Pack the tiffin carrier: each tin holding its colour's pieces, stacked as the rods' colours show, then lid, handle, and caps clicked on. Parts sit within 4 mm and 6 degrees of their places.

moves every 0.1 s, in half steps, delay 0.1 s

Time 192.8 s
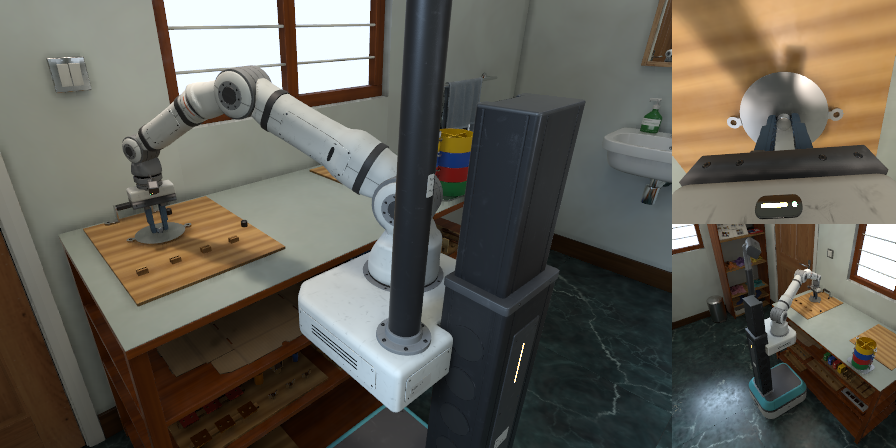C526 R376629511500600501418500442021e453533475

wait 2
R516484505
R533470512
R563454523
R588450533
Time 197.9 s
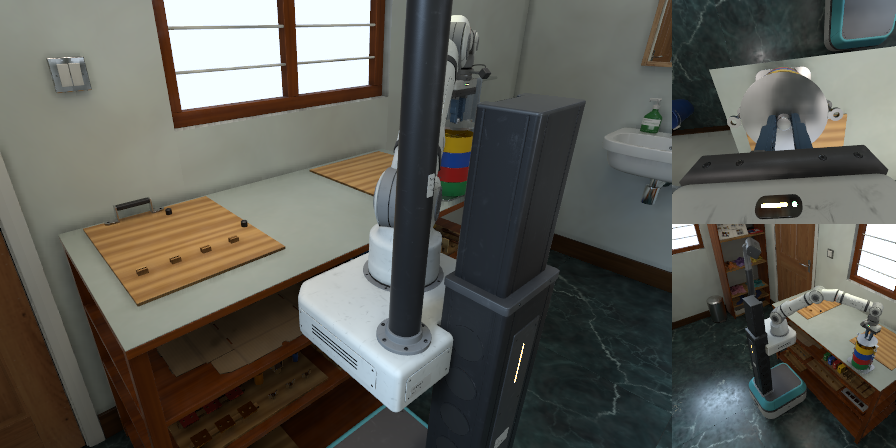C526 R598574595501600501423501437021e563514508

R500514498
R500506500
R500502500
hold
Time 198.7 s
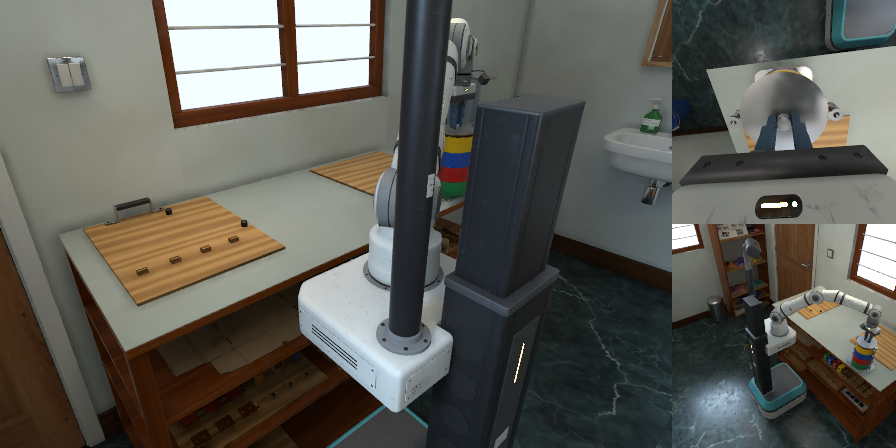C526 R598578595501600501423501437021e563514508

R500510500
R500516500
R500520498
R500520498500500500500
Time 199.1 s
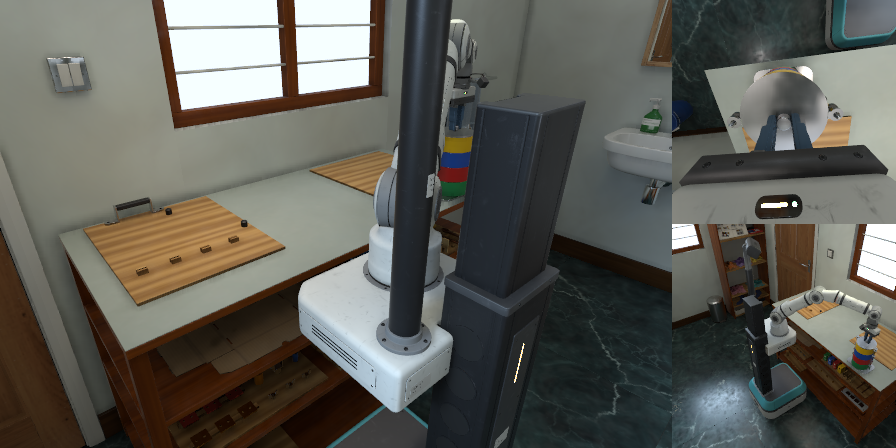C526 R598580595501600501422501437021e563514508

R500516500
hold
hold
R500508500
R500502500498500500514
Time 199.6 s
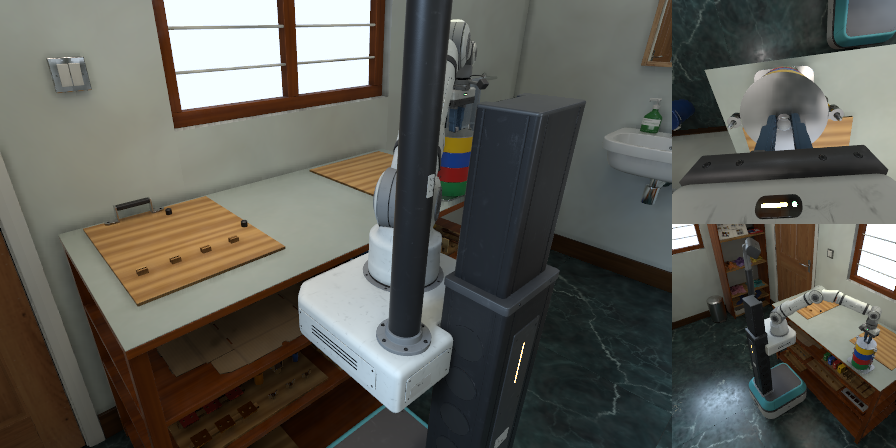C526 R598581595501600502422502437021e563514508

hold
R500500500
hold
hold
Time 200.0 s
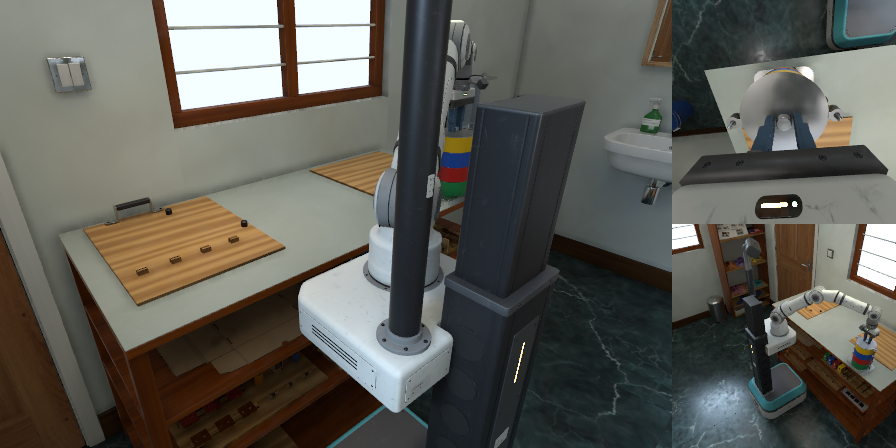C526 R598581595501600501422502437032e563514508

hold
R500496500
R500480500
R496462498
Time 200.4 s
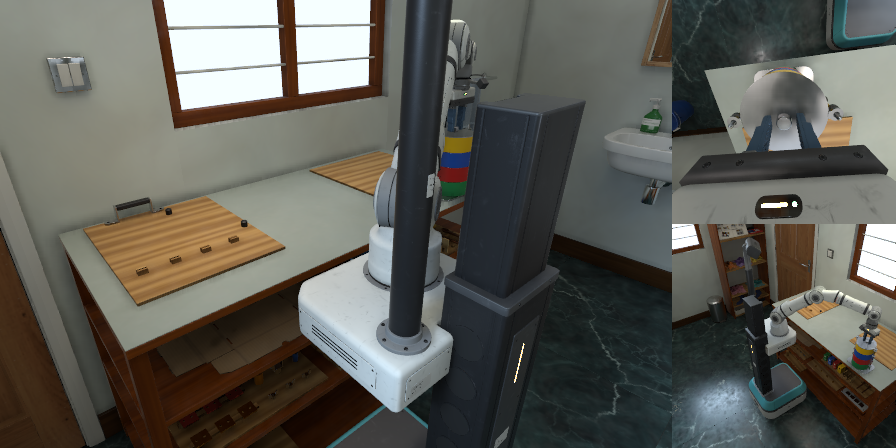C526 R598580595501600501422502437035e563514508

R478460494500500502500
R455470491502500502540
R421484484504500504540
R393492478506500504540
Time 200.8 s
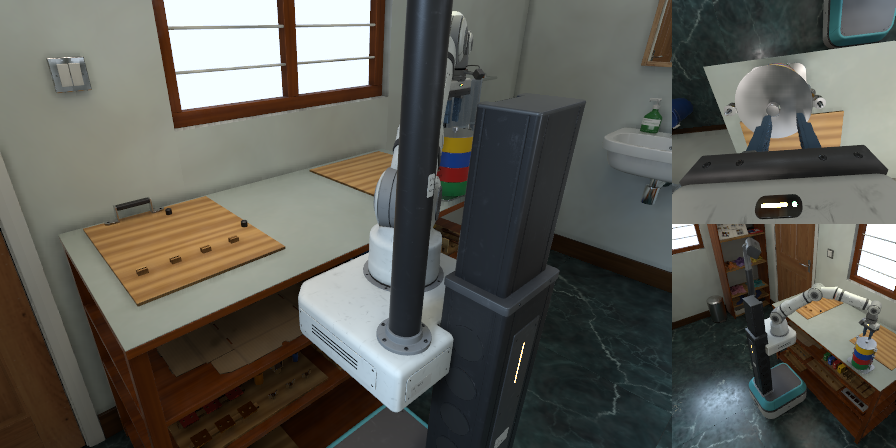C526 R588573593500600503422501437035e558508504

R376500475508498505540
R370508474508498507540
R370510472506500506540
R370512472506500506540
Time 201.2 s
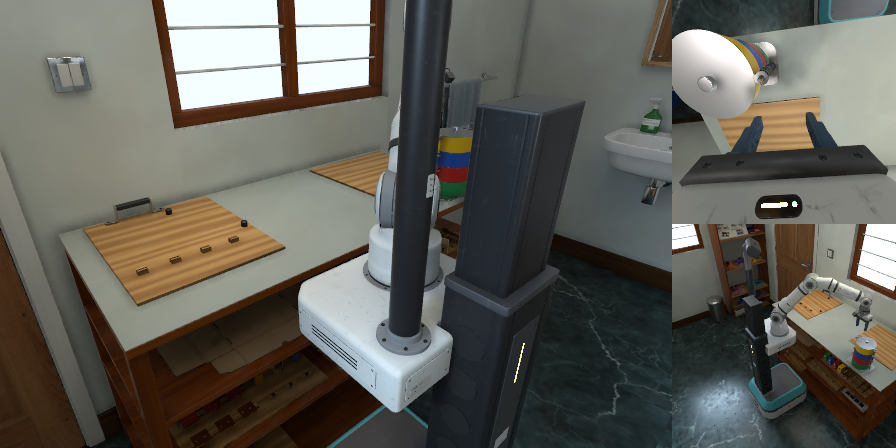C526 R561574588496600508422502437071e546497494

R368512474508500507539
R370514474508500507500
R372514475506498506500
R372516475506498506500
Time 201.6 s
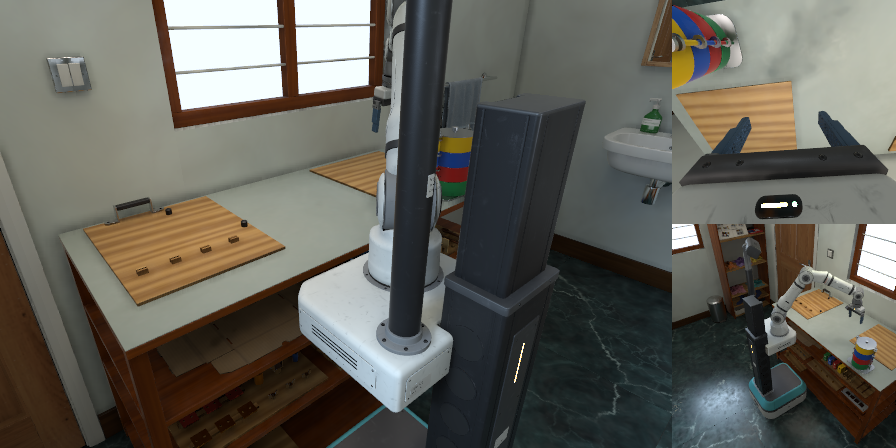C526 R534577582492599513423502437107e536491486

R370516474506500506500
R370516472508500507500
R372516473508500507500
R372518475506500506500
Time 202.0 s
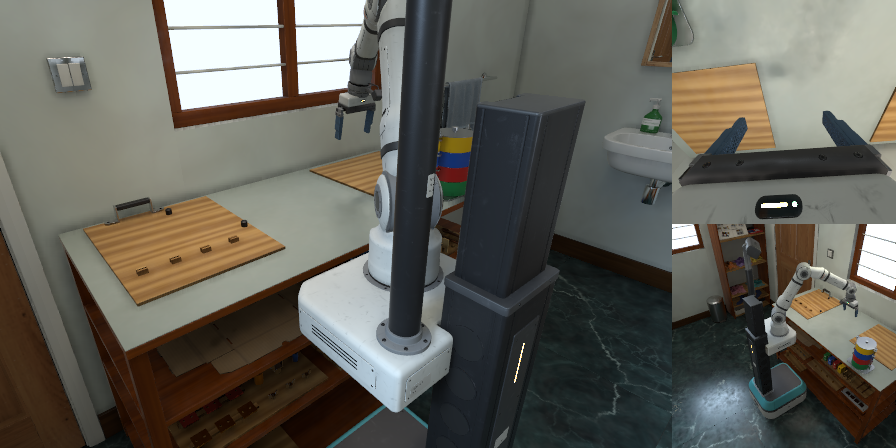C526 R509581577488598517423502437110e529489482

R369518476506498506500
R370520474508498507500
R372520475508500507500
R372520475508500507500
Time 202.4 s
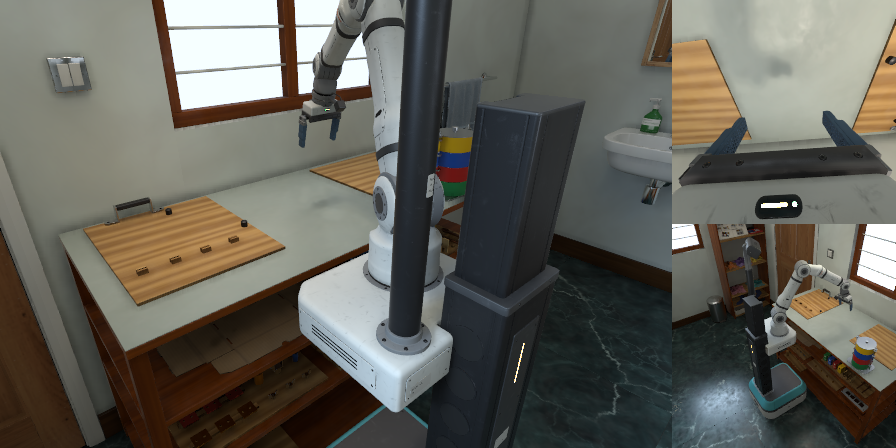C526 R482585571484596522423502436110e520488480

R371520477508498507500
R372522475506498506500
R372520475506500506500
R372522475508500507500
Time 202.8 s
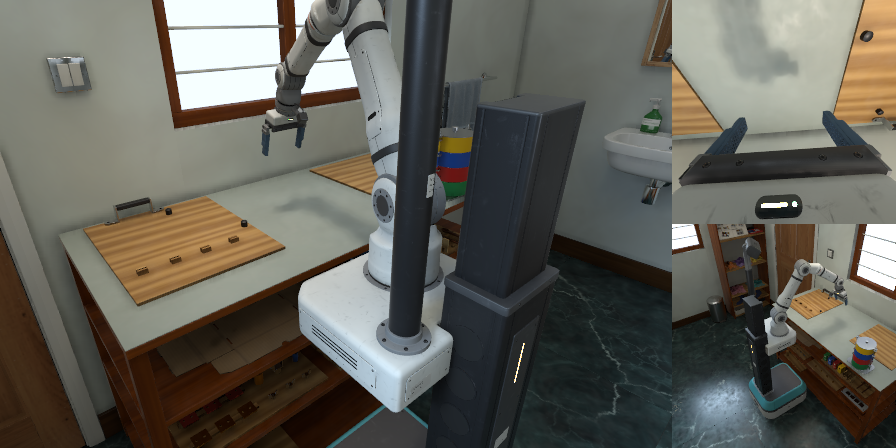C526 R454589566480594526423501436110e510491480

R372522475507498509500
R372524475507498509500
R371524477508500507500
R370524474508500507500
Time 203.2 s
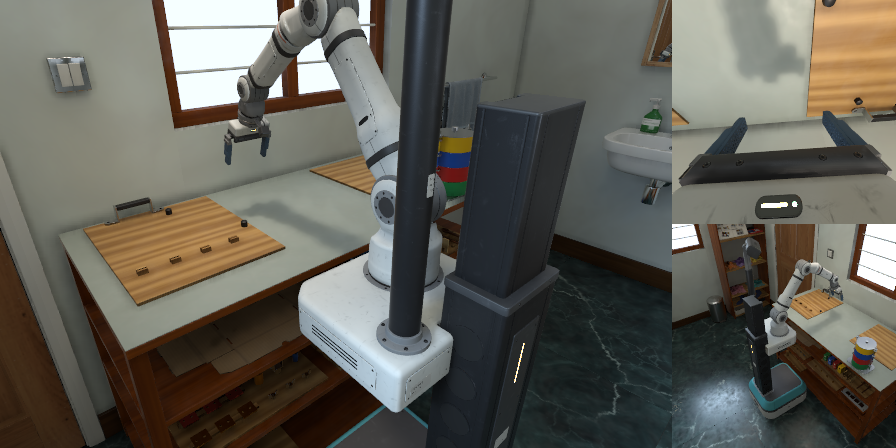C526 R427594560475592531423501436110e497496481

R372524475508498507500
R374524475506498506500
R372526475506500506500
R372528475508500507500
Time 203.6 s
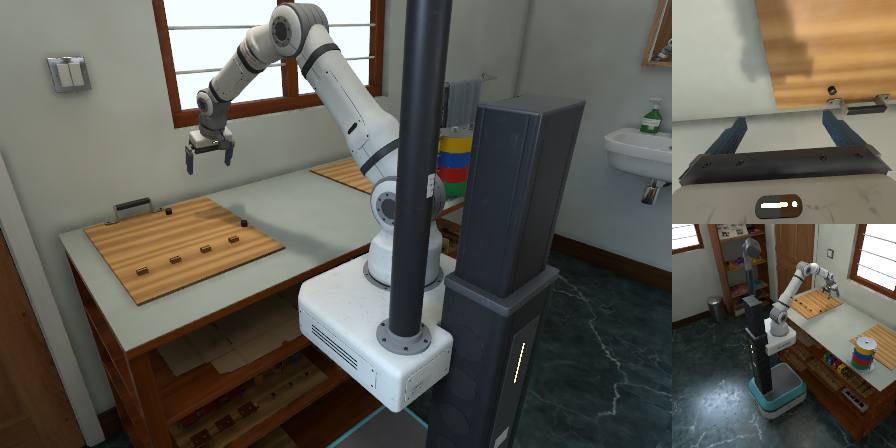C526 R399599555471589535424501436110e482505481

R372528475508498507500
R374528475508498507500
R373530477508500507500
R375534477508500507500
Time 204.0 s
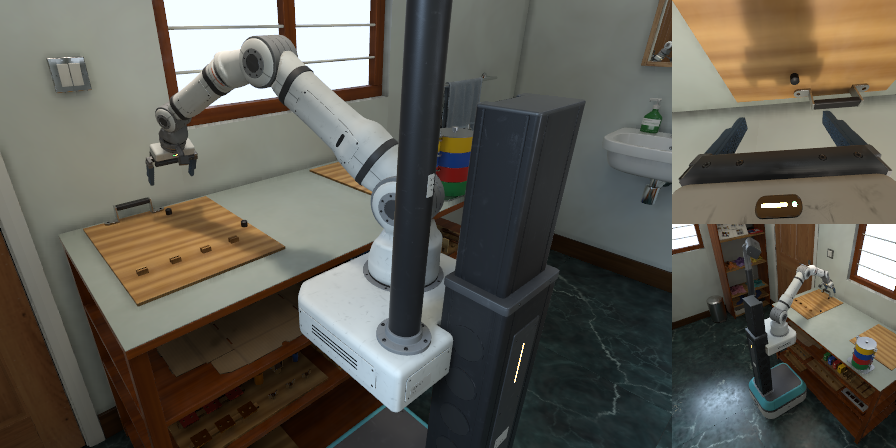C526 R372605549468586539424501435110e466519481

R383536477508498507500
R397536480506498506500
R425532486
R452528493504500504500
